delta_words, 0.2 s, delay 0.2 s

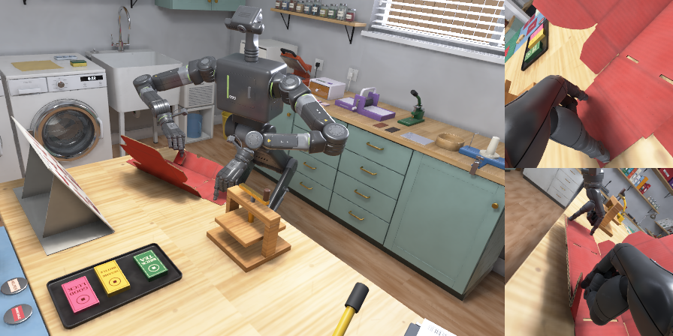R -236 690 1415, 19 94 -27, 56 -33 -76, 0, tips 21 44 80, 17 49 125, 6 44 75, -10 40 66, -22 39 60. L -33 727 1196, -1 100 -1, 71 2 70, 62, tips 14 7 124, 14 -94 127, 6 -45 63, -10 -43 56, -22 -42 52. Base. Camera 1522, 4 46 89, 100 -10 0

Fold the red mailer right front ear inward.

R left 53 up 48 near 11 tipaway 3 cw 16 tipright 8t500500500i500499500m500500501r500500500l500500500 L right 3 down 15 away 2 tipaway 0 close 15t501488503i501506501m500500500r500500500l500500501 B500500500
